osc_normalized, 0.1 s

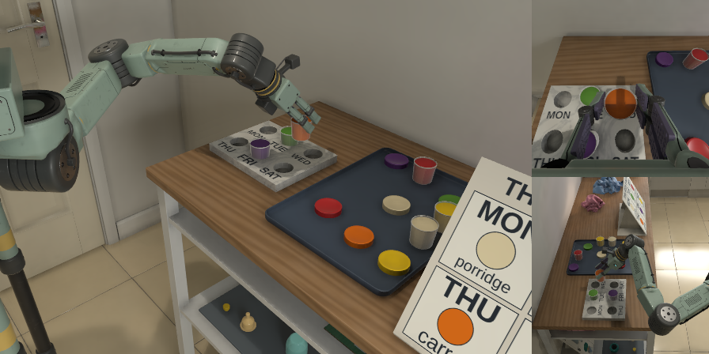R 780 68 126, 65 20 -73, 30 -96 0, 48. Base. Camera 293 -852 629, 33 77 -54, 92 -40 0

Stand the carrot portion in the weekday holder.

[-0.095, 0.110, 0.003, 0.000, 0.012, 0.052, 0.28, 0.000, 0.000, 0.000]
